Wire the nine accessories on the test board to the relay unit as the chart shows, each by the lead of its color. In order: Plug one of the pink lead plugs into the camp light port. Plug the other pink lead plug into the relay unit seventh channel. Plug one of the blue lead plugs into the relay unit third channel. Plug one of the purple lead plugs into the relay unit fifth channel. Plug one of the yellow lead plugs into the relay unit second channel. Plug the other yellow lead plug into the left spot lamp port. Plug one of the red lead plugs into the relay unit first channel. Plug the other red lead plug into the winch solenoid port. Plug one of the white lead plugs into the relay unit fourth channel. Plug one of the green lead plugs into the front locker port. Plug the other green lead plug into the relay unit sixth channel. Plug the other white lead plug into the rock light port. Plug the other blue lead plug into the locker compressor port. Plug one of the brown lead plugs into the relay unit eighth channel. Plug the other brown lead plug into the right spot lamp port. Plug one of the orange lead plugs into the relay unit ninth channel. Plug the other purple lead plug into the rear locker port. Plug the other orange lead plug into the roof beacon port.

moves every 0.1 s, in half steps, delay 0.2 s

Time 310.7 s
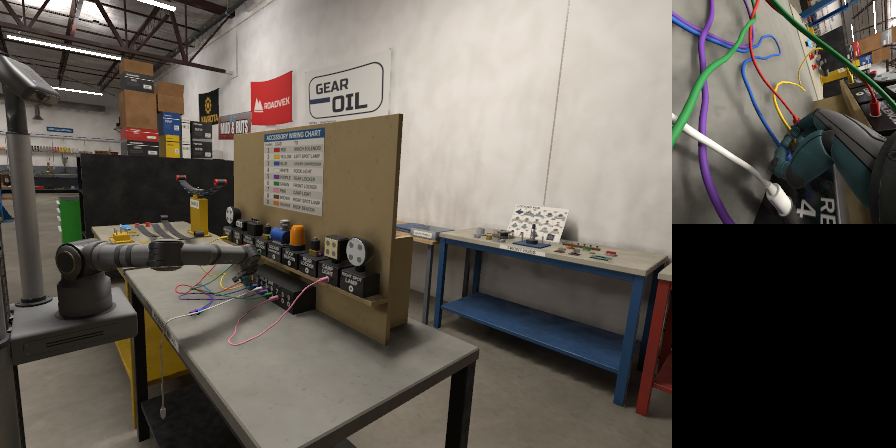C509 R417619586524593529436492577000t517532589i516546591m505537557e382562490

Rt498501500m500501498
R507500504t498500501i500499500m500500501
Ri500499500
Rm500500503
hold
R499500498m500500503
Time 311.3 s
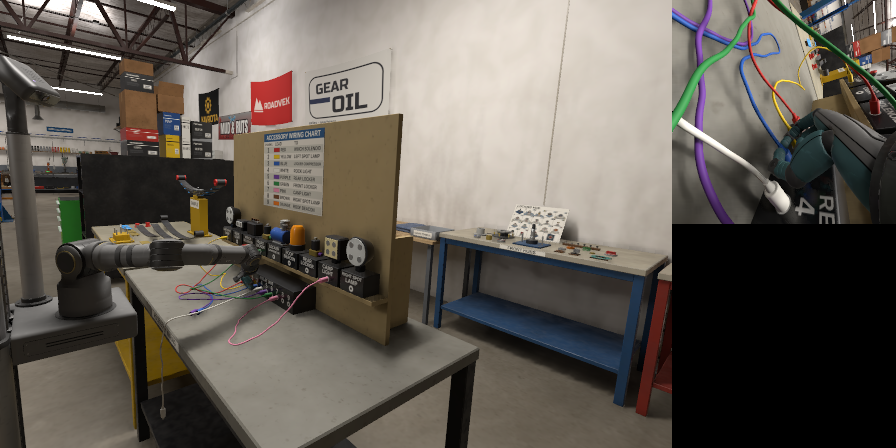C509 R417619587524592530436492577000t516530590i516547591m505537556e382562491

R494500491t499500500m500500502
R486500487t498499500i499502501m500500502
R480496480t499497500i499505500m500500502e494494469
R474478474t499496500i499506500m500499503e492486463
R472456464499504498500t500499500i500503500m500500503
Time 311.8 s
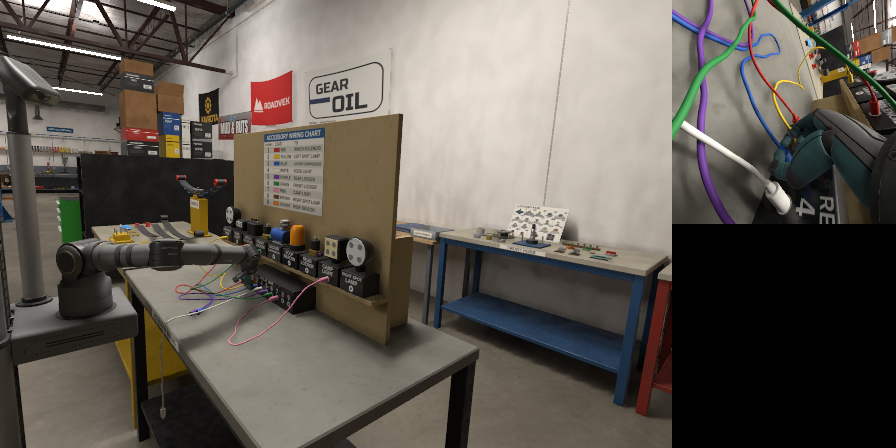C509 R417619586524592530436492577000t515529590i516547592m505537559e382562490

R480436447495516495500t499494501i499506500
R492428430490530492500t499494500i499506500
R507424409483548490500
R516424398479560491500t500497500
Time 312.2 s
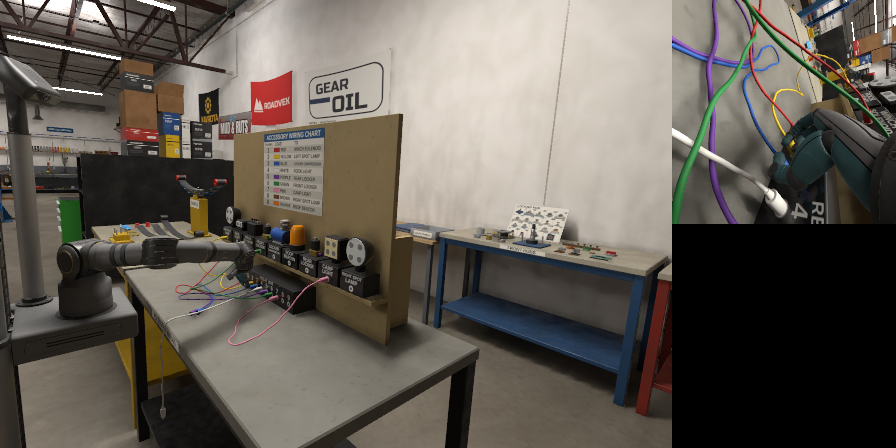C509 R413614582526592529438493578005t515526591i515553592m505536562e380558483

R521432399479570497500
R520442412481574505500
R517458433484574519500
R515470455489574530500
